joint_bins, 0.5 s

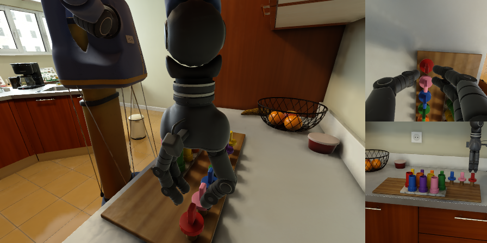R joints -33 117 -6 90 -48 22 -57, 595 -832 125, 0 0 -100, -95 30 0, 28, tips 0 -26 177, 15 24 178, -15 25 178. Torso joints 845. Base. Camera 617 -1074 365, -15 92 -37, 99 15 -2

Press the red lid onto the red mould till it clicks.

113 125 135 125 135 124 129 34 128 128 128 128 128 128 128 128 128 128 128 128 128
